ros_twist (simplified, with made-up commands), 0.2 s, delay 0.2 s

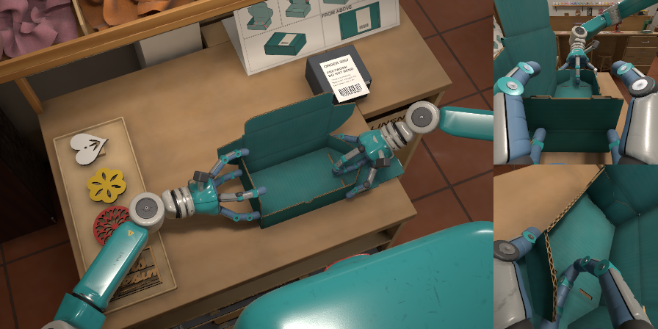R 412 -121 28, -3 85 -53, 100 3 -1, 126, tips 0 -61 122, 6 0 122, 0 85 117, -3 0 122. L 411 84 122, 4 -99 -13, -70 -12 70, 119, tips 0 62 123, 62 0 123, 0 -70 121, -73 0 120. Base. Camera -56 225 1168, 43 -13 -89, -33 -94 -2

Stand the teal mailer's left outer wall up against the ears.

right_twist: {linear: {x: 0.000, y: 0.000, z: 0.000}, angular: {x: 0.00, y: 0.00, z: 0.00}}
right_gripper: {position: 0.118}
right_thumb: {thumb_x: 0.000, thumb_y: 0.000, thumb_z: 0.000}
right_index: {index_x: 0.000, index_y: 0.000, index_z: 0.000}
right_middle: {middle_x: 0.000, middle_y: 0.000, middle_z: 0.000}
right_ring: {ring_x: 0.000, ring_y: 0.000, ring_z: 0.000}
left_twist: {linear: {x: 0.000, y: 0.005, z: -0.005}, angular: {x: -0.06, y: -0.01, z: 0.03}}
left_gripper: {position: 0.101}
left_thumb: {thumb_x: 0.000, thumb_y: 0.000, thumb_z: 0.000}
left_index: {index_x: 0.000, index_y: 0.000, index_z: 0.000}
left_middle: {middle_x: 0.000, middle_y: 0.015, middle_z: 0.002}
left_ring: {ring_x: 0.018, ring_y: 0.000, ring_z: 0.003}
cmd_vel: {linear: {x: 0.000, y: 0.000}, angular: {z: 0.00}}
